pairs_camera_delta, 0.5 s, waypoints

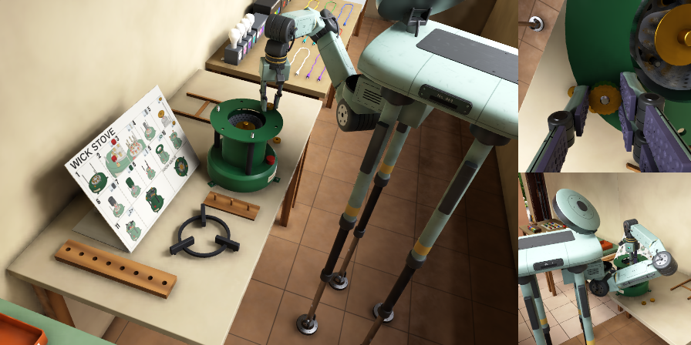R 34 -222 1322, -9 74 67, -98 5 -20, 27. Base. Camera 959, 10 -73 -67

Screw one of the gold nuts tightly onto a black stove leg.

position x=+0 y=+0 z=+0 rotation rx=-5.6 ry=+43.3 rz=+39.1 grip=-26 | base forward=+0 left=+0 turn_left=+0.0
